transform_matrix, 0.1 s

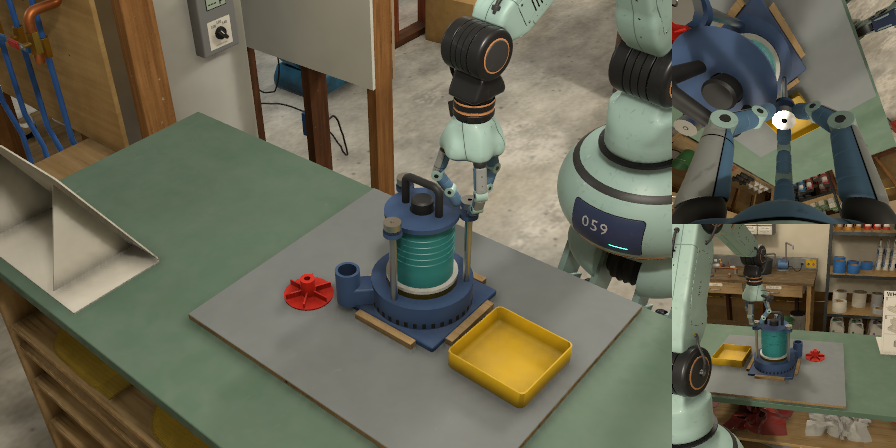R 453 -69 1088, 0 0 -100, -37 93 0, 22, tips 0 -19 146, 17 10 146, -16 9 146. Camera 1331 507 1802, -58 -57 -58, -67 74 -6
matrix: -0.929 -0.370 0.003 0.453 -0.370 0.929 0.001 -0.069 -0.003 0.000 -1.000 1.088; gripper: 0.022; thumb: 0.000 -0.019 0.146; index: 0.017 0.010 0.146; middle: -0.016 0.009 0.146

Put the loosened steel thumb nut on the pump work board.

matrix: -0.929 -0.370 0.004 0.453 -0.370 0.929 0.001 -0.069 -0.004 0.000 -1.000 1.089; gripper: 0.007; thumb: 0.000 -0.015 0.145; index: 0.010 0.005 0.143; middle: -0.011 0.006 0.144
